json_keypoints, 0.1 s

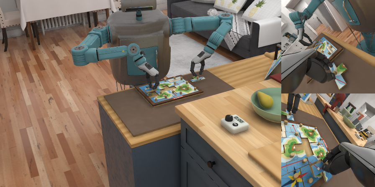R 508 -16 80, -1 0 -100, 73 68 -1, 5, tips 15 36 124, 24 55 126, 6 57 126. L 392 282 59, 0 0 -100, -18 98 0, 18, tips 15 -30 125, 24 -63 125, 7 -64 125. Base. Camera 2191 -370 968, -87 15 -48, 20 98 -6
{"right": {"points": [509.2, -15.2, 200.2, 499.1, -24.1, 80.4, 517.0, -7.3, 80.1], "thumb": [15.1, 36.4, 124.2], "index": [23.8, 55.4, 125.7], "middle": [6.5, 56.5, 125.6]}, "left": {"points": [391.9, 282.3, 179.3, 388.8, 301.3, 59.3, 395.5, 263.6, 59.3], "thumb": [15.2, -30.2, 124.6], "index": [23.9, -63.0, 125.5], "middle": [6.8, -64.0, 125.3]}, "base": [0.0, 0.0, 0.000]}

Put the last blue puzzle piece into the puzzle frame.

{"right": {"points": [515.2, -2.6, 188.2, 507.8, -9.3, 68.2, 522.3, 4.5, 68.3], "thumb": [15.2, 40.1, 123.2], "index": [23.4, 53.8, 125.1], "middle": [6.3, 55.2, 125.1]}, "left": {"points": [391.8, 282.2, 179.5, 388.7, 301.2, 59.5, 395.5, 263.4, 59.5], "thumb": [15.2, -30.3, 124.6], "middle": [6.8, -64.2, 125.8]}}
